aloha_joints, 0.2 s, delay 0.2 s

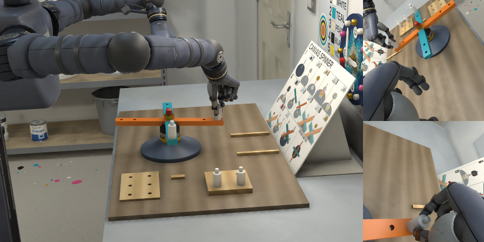R joints 98 32 -108 86 109 -41 -13, 586 -54 978, -5 2 -100, 50 87 -1, 5, tips 15 35 123, 15 64 125, 6 45 62, -10 43 56, -22 42 51. L joints 76 76 -70 113 115 -71 -46, 428 271 1041, 0 1 -100, -19 98 1, 44, tips 15 -17 125, 23 -76 125, 6 -76 125, -10 -40 66, -22 -39 60. Torso joints 710. Base. Camera 409 -1687 1569, 4 93 -35, 100 -6 -4
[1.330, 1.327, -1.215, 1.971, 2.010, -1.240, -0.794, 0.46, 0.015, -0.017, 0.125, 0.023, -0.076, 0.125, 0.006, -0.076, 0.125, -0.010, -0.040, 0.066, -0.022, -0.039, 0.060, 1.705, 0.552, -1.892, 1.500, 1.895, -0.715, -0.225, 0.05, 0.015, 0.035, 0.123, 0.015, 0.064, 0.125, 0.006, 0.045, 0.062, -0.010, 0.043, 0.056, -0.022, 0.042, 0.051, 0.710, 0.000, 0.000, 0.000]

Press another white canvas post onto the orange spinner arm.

[1.331, 1.317, -1.216, 1.957, 2.009, -1.245, -0.795, 0.47, 0.015, -0.017, 0.125, 0.023, -0.076, 0.125, 0.006, -0.076, 0.125, -0.010, -0.040, 0.066, -0.022, -0.039, 0.060, 1.696, 0.532, -1.928, 1.476, 1.921, -0.697, -0.258, 0.00, 0.021, 0.076, 0.098, 0.025, 0.018, 0.096, 0.006, 0.045, 0.062, -0.010, 0.043, 0.056, -0.021, 0.042, 0.051, 0.709, 0.000, 0.000, 0.000]
